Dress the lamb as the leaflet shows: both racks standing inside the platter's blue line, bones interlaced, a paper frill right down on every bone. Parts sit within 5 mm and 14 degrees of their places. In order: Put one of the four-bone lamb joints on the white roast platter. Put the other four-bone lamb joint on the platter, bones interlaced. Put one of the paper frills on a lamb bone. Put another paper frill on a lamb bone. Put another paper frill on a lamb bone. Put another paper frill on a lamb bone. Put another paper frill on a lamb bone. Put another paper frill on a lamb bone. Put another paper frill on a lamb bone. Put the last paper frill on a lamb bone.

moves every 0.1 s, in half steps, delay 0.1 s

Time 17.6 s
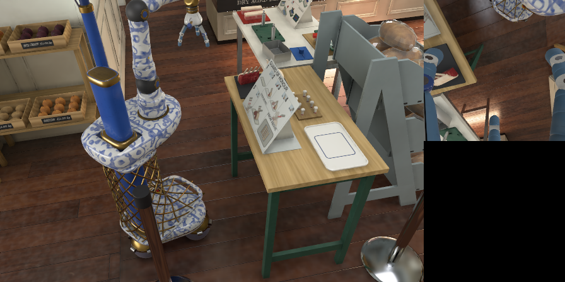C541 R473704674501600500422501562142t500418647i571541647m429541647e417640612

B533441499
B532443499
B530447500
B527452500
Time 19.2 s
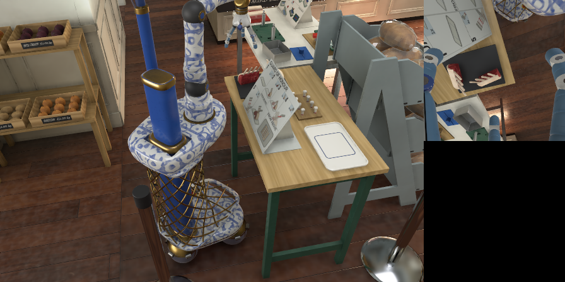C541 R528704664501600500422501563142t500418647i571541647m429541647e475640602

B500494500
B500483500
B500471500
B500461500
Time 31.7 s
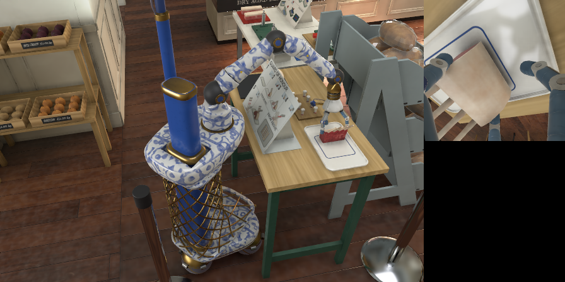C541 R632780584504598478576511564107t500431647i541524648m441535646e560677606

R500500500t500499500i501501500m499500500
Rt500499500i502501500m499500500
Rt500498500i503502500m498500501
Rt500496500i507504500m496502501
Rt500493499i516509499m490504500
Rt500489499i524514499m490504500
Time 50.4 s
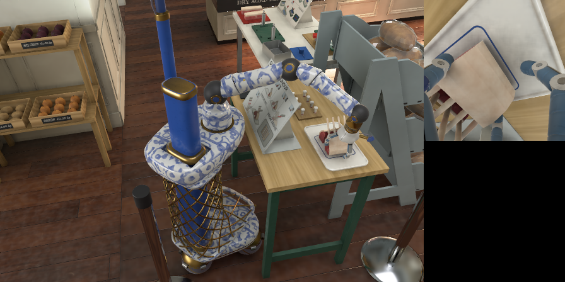C541 R634780548499596528421516441105t500432647i542524648m447537647e573694577

R498506501
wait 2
Rt500505501m505493501
R500500500t500501500m500501500
Rt500499500i501501500m499500500
Rt500499500i502501500m499500500
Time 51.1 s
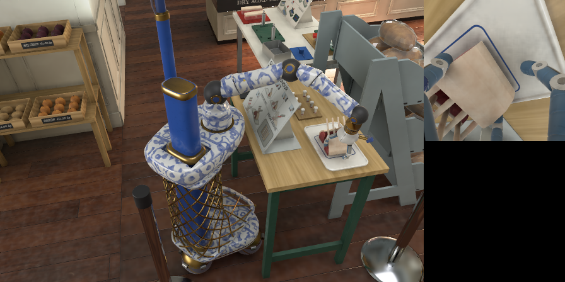C541 R634781548499596528421516441108t500430647i542524648m445539647e573695577

Rt500498500i503502500m498500500
Rt500498500i503502500m498500501
Rt500495500i511506500m490501501
Rt500492499i520511499m485504499
Rt500489499i525514499m487502499
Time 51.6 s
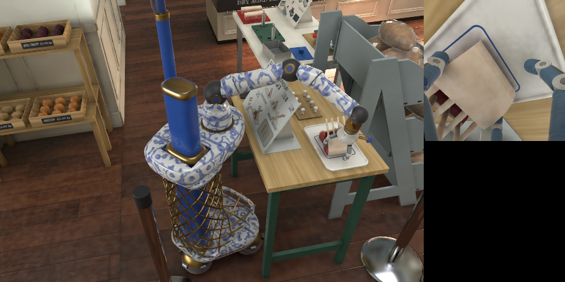C541 R634781548499596528421517441121t500424647i549528648m438541648e573695577

Rt500494500m494500499
hold
R500496500t500502500
R501478494t500502500
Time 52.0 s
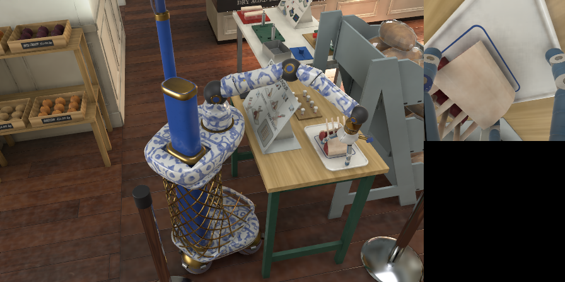C541 R634781548499596528421517441142t500417646i571541647m429542647e573695577

R501458489t500501500
R506440482500496500500
R512430480497490500500t500504500i497499500m502498500
R528430483494480499500t500510500i493496500m507495500
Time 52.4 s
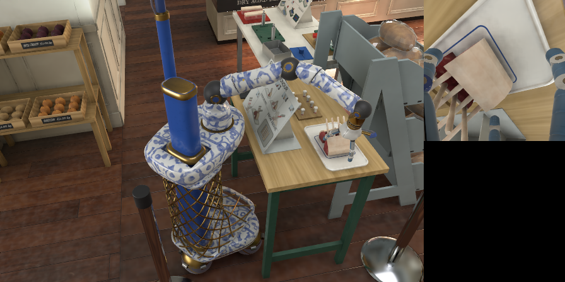C541 R635771545499596528422516439142t500418646i571541647m429541647e572693575

R537434491492472499500t500512500i490494500m510494500
R533438510490464497500t500511500i491494499m510494499
R522442531489458496500t500508500i491495499m509495499
R510450551489458496500t500506500i491495500m510494500
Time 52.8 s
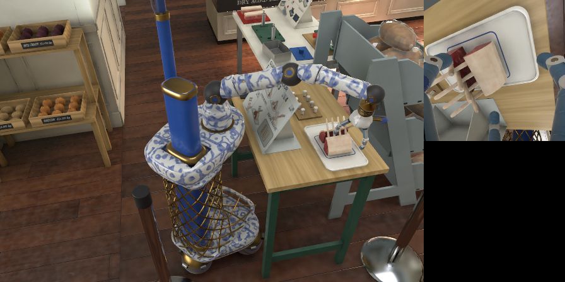C541 R642756545495598520438513422121t500432647i560534647m441534647e573696569

R499462567491460495500t500504500i490494500m511494500
R489472573492464496500t500505500i489494500m511493500e484454584
R481480573492468496500t500506500i490494500m511494500
R480488575493472495500t500508500i490494500m511494500
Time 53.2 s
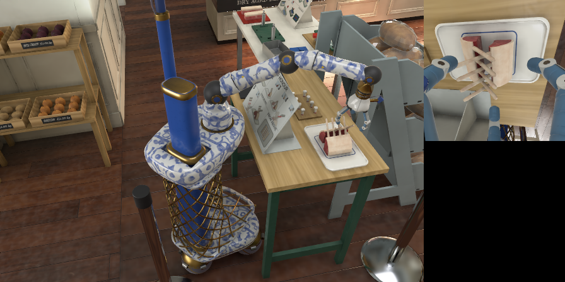C541 R641749559493599511464508407098t500438647i548528647m453527646e571688582

R475492575493472495500t500508500i490494500m511494500
R474496574493474495500t500509500i490494500m510494500
R474500574495476497500t500509500i490494500m510494500
R474504574495476497500t500509500i490494500m510494500
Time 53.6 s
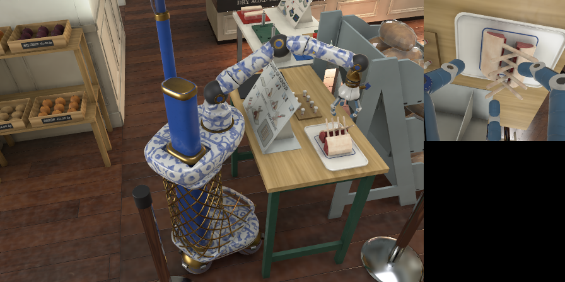C541 R636748575496600506483505402074t500448647i537521647m465520646e563678598

R473506572495476497500t500511500i489494500m510494500
R471508574496476495500t500512500i489494500m509495500
R473512572496476495500t500512500i495498500m504498500
R473514572496476495500t500512500i495497500m504498500
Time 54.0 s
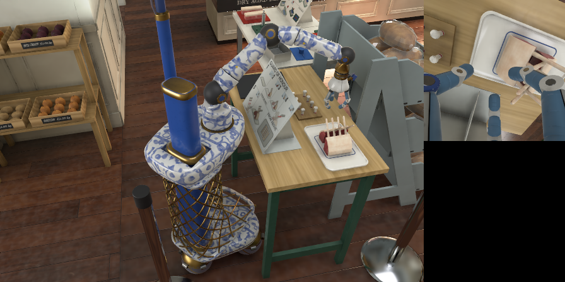C541 R630750591499600502502502400047t500462647i525514647m476514647e555671609

R473516572496476495500t500509500i499499500m501500500
R475520571498474494500t500502499i493496498m506496498
R475524568497474492500t500502500i499499500m501499500
R476526567497474492500i499499500
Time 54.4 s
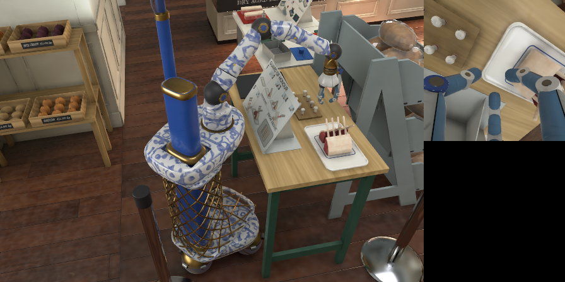C541 R624754606504600500521499402035t500471646i521512646m479512646e547667617

R476532567499472493500t500506499i497498499m503498499
R481538563498468491500t500502500i501501500m499501500
R487544558498466491500i499500500m501499500
R496550549500464490500t500501501i502502501m498501501
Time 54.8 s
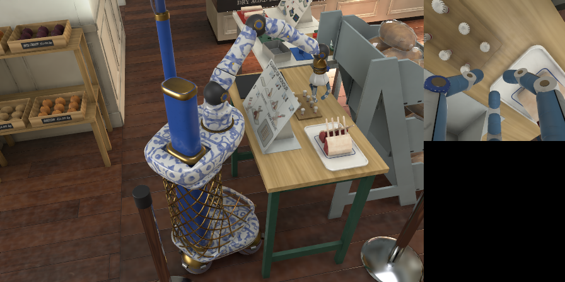C541 R620762621510600499543495410031t500474646i520511646m480511646e540665623

R501554537500464490500
R506546523501472492500t500501500
R507534512502480493500i501500500
R505516503502488496500
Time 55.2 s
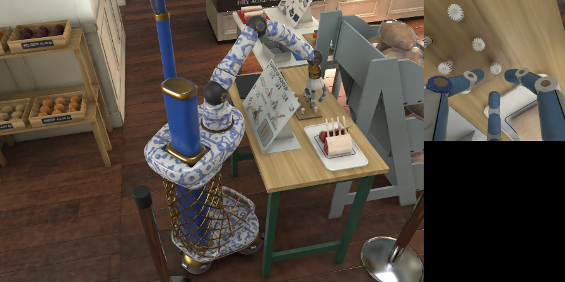C541 R621772628516599502562492422033t500475647i521513647m479512646e541668625

R502504499
hold
hold
R502518499
R504538499t500503500i498499500m502499500
